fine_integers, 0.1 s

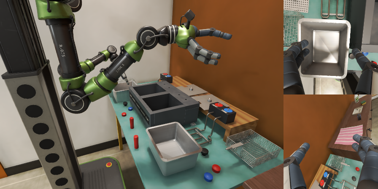R 526 -432 1250, 60 -76 -26, -78 -47 -42, 104, tips 0 -61 145, 12 60 147, -12 60 147. L 389 292 925, 38 2 -92, -3 -100 -4, 105, tips 0 62 145, 12 -61 146, -12 -61 146. Base. Camera 136 -801 1321, 30 85 -43, 94 -34 -3
52550,-43221,124992,17915,-14424,17192,10439,0,-6139,14531,1152,6009,14652,-1151,6009,14653,38865,29242,92467,-30486,636,-6024,10514,0,6174,14547,1152,-6050,14638,-1152,-6050,14638,0,0,0

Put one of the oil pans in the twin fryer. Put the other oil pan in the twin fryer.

50768,-41958,119015,19223,-16245,14847,10490,0,-6164,14526,1152,6091,14618,-1151,6091,14618,38012,31293,90195,-30898,-261,-5287,10491,0,6198,14522,1152,-6029,14624,-1151,-6029,14624,11,-7,-1
